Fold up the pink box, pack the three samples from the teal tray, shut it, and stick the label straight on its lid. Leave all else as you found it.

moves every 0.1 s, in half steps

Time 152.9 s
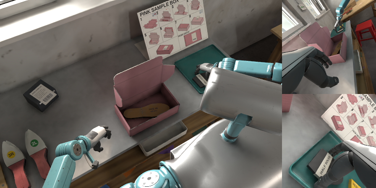C556 R579783469500600500445500584094t515492624i521601625m504601625e651709413 L456750362515598511458517411040t515481624i521426625m504425625e433690266

hold
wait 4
R502498502
hold
R500500500
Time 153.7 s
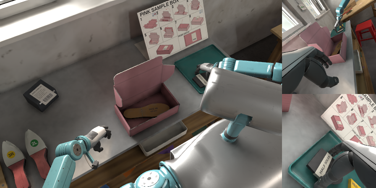C556 R579783469500600500445500584094t515492624i521601625m504601625e651709413 L456750361515598511458517411040t515481624i521426625m504425625e433690266

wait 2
R500500500t500505500i500494500m500495500
Rt500511500i500488500m500489500
Rt500511500i500488500m500488500
Rt500510500i500496500m500490500
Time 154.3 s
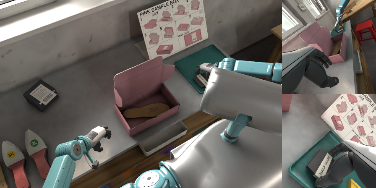C556 R579783469500600500445500584079t515499625i521593625m504594625e651709413 L456750361515598511458517411040t515481624i521426625m504425625e433690266

Rt500502501i500499501m500501500
Rt500511501i500494501m500499500
Rt501518501i499487501m500497500
Rt501519500m500495499
Rt501519500i499486500m500494500
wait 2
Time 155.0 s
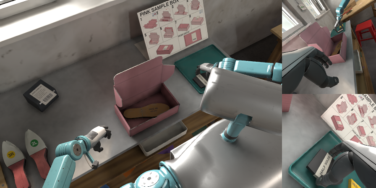C556 R579783469500600500445500584074t515502625i521591626m504591626e651709413 L456750361515598511458517411040t515481624i521426625m504425625e433690266

R501452494500502500500
R499406484500504500500e524452498
R492390461500508500500
R482408436498514500500
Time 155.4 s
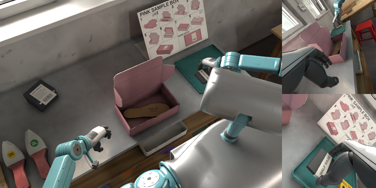C556 R578766463500600500449500586074t515502625i521591626m504591626e655702413 L456750361515598511458517411040t515481624i521426625m504425625e433690266

R457436422498514500500
R432462416500514500500
R412478417500510500500
R405486422500508500500
